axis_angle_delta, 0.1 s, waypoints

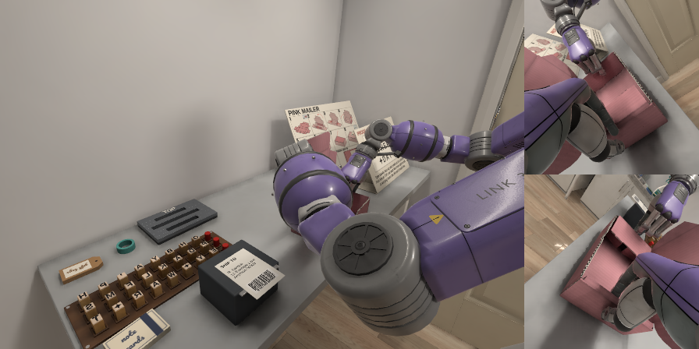R 495 -131 46, 18 0 -98, 0 100 0, 0, tips 15 37 123, 17 56 123, 7 45 62, -10 44 55. L 486 86 73, 12 -4 -99, -9 100 -5, 3, tips 15 -28 124, 18 -47 119, 6 -43 74, -10 -40 66. Base. Camera 177 614 449, 62 -68 -39, -73 -68 1

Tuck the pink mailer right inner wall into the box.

right position: -0.2 0.6 0.0; rotation: 0.48 0.80 0.35 0.4; thumb: 0.7 3.7 -2.1; index: 0.4 -2.5 -1.4; middle: 0.0 0.0 0.0
left position: -0.1 -0.3 -1.1; rotation: -0.39 0.91 0.13 0.9; gripper: 3.4; thumb: 0.0 0.4 0.0; index: -0.6 -5.5 0.4; ring: 0.0 0.0 0.0
base: -0.1 0.0 0.0
